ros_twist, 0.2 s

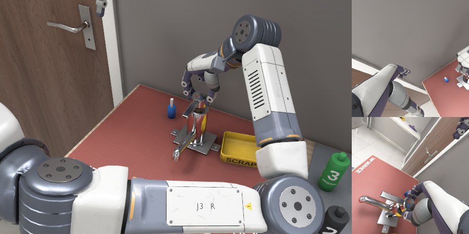R 493 -263 1005, 0 0 -100, 20 98 0, 32, tips 15 22 124, 24 69 126, 7 69 125, -10 41 57, -22 41 52. L 484 -47 1201, 0 0 -100, -100 0 0, 96, tips 15 12 123, 21 -106 124, 4 -106 125, -13 -107 122, -28 -104 102. Camera -84 -478 1487, 67 32 -67, 45 -89 3

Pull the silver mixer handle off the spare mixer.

right_twist: {linear: {x: -0.003, y: 0.002, z: 0.009}, angular: {x: 0.00, y: 0.00, z: 0.00}}
right_gripper: {position: 0.017}
right_thumb: {thumb_x: 0.006, thumb_y: 0.019, thumb_z: -0.014}
right_index: {index_x: -0.004, index_y: -0.018, index_z: -0.006}
right_middle: {middle_x: 0.000, middle_y: -0.019, middle_z: -0.008}
right_ring: {ring_x: -0.004, ring_y: 0.007, ring_z: -0.005}
right_little: {little_x: -0.002, little_y: 0.006, little_z: -0.006}
left_twist: {linear: {x: 0.000, y: 0.000, z: 0.000}, angular: {x: 0.00, y: 0.00, z: 0.00}}
left_gripper: {position: 0.096}
left_thumb: {thumb_x: 0.000, thumb_y: 0.000, thumb_z: 0.000}
left_index: {index_x: 0.000, index_y: 0.000, index_z: 0.000}
left_middle: {middle_x: 0.000, middle_y: 0.000, middle_z: 0.000}
left_ring: {ring_x: 0.000, ring_y: 0.000, ring_z: 0.000}
left_little: {little_x: 0.000, little_y: 0.000, little_z: 0.000}
